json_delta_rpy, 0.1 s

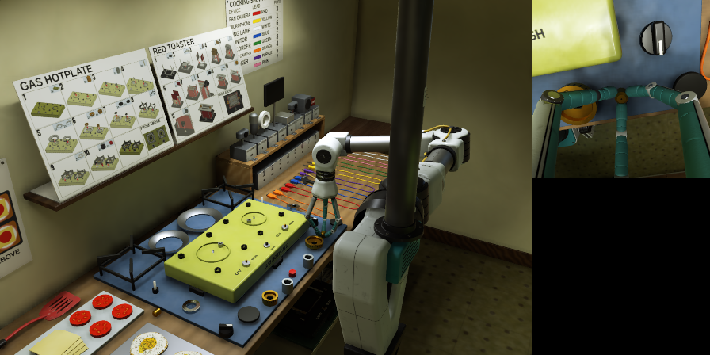R 357 -491 29, 0 0 -100, -65 -76 0, 14, tips 0 -13 199, 11 7 199, -12 7 199. Base. Camera -216 776 914, 48 -76 -44, -85 -53 -1

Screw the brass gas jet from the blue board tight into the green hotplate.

{"arm": {"position": {"x": 0.8, "y": 1.0, "z": 13.4}, "rotation": {"roll": 0.1, "pitch": 0.1, "yaw": 0.5}, "grip": 0.00}}
